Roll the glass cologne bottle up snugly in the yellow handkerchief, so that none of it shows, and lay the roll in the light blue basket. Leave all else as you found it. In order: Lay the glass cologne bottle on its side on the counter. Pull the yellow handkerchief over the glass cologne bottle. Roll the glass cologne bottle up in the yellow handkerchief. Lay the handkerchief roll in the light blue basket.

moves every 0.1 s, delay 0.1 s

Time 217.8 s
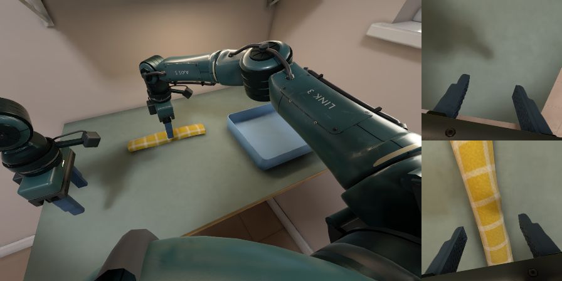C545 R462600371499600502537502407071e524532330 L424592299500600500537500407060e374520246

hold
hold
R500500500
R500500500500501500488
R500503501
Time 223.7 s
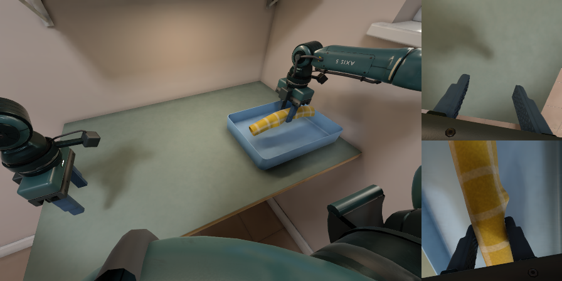C545 R568597380500600499540500408036e602529314 L424592299500600500537500407060e374520246

R500529500
R499522500
R500514500
R500507500
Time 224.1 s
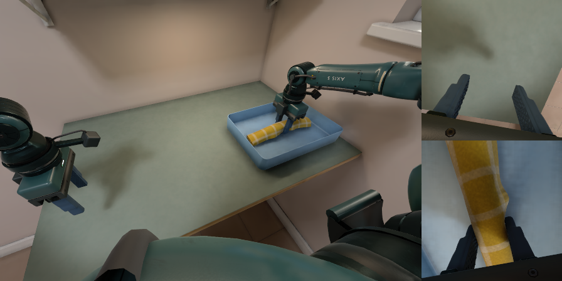C545 R569610380500600500540500408036e601533316 L424592299500600500537500407060e374520246

R500502500
hold
hold
R500501500500500500522
hold
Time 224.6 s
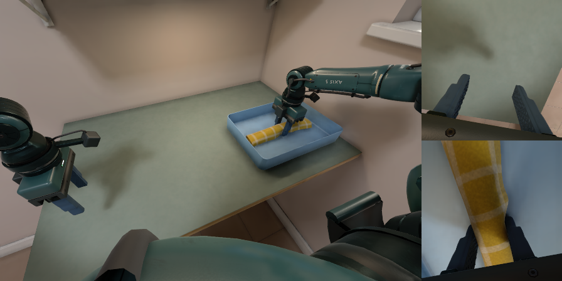C545 R569611380500600500540500408037e601533316 L424592299500600500537500407060e374520246

hold
hold
hold
hold
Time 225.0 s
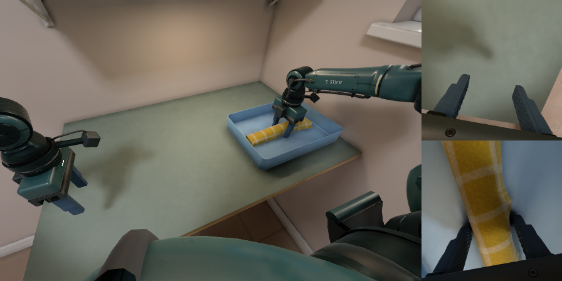C545 R569612380500600500540500408058e601533316 L424592299500600500537500407060e374520246

R499496500
R500491500
R500480500500500500517
R500467500
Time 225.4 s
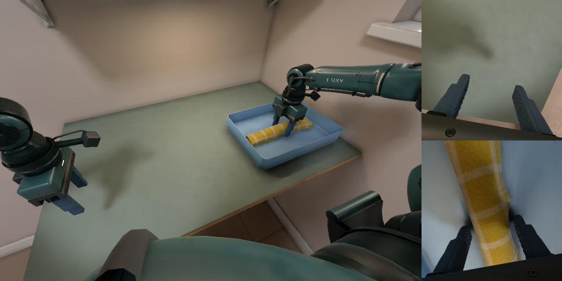C545 R569609380500600500540500408058e601532316 L424592299500600500537500407060e374520246

R500457500
R501453500
R500459500
R500470501
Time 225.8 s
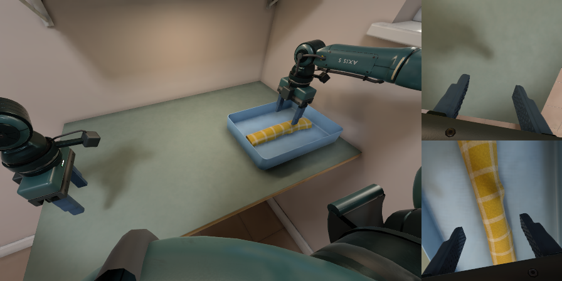C545 R569591380500600500540500408075e603529314 L424592299500600500537500407060e374520246

R500484501
R500494500
hold
R500500500
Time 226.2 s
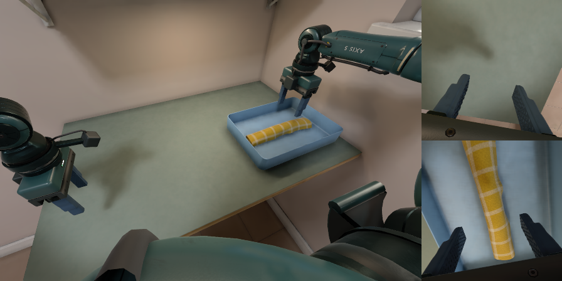C545 R569585380500600500540500408075e603526313 L424592299500600500537500407060e374520246

hold
hold
hold
hold
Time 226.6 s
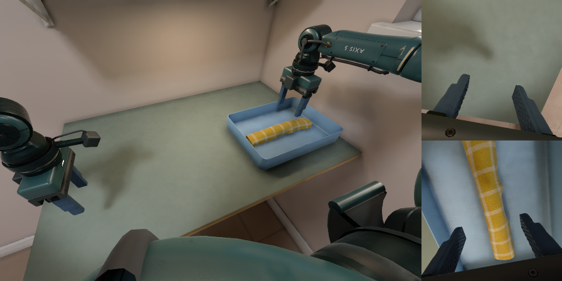C545 R569585380500600500540500408075e603526313 L424592299500600500537500407060e374520246

hold
hold
hold
hold
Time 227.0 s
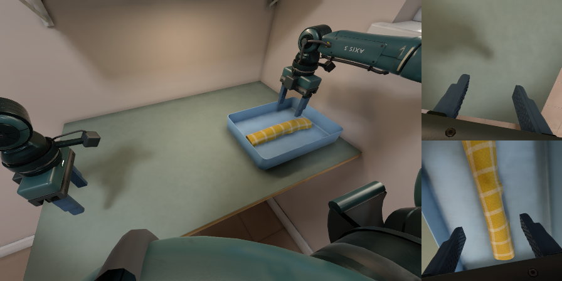C545 R569585380500600500540500408075e603526313 L424592299500600500537500407060e374520246

done
